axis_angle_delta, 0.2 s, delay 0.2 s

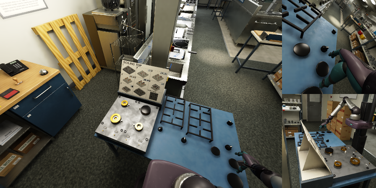R 368 -372 50, 0 1 -100, 99 -16 0, 96, tips 15 -10 124, 23 103 125, 6 104 125, -10 40 66, -21 39 60. Base. Camera 14 178 886, 62 23 -75, 35 -94 0

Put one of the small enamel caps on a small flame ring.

position: 0.0 0.0 -1.1; rotation: -0.98 -0.12 -0.17 0.4; thumb: 0.0 0.0 0.1; index: 0.0 0.0 0.0; middle: 0.0 0.0 0.0; ring: 0.0 0.0 0.0; little: 0.0 0.0 0.0
base: 0.0 0.0 0.0
